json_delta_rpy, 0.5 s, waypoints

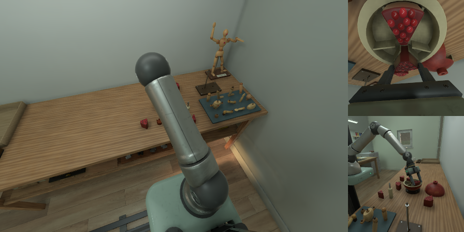R 704 -50 98, 41 -33 -85, 62 78 0, 65. Camera 3 126 736, 57 -20 -79, -33 -94 0

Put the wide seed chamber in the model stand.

{"arm": {"position": {"x": 0.0, "y": 0.0, "z": -0.1}, "grip": 0.73}}
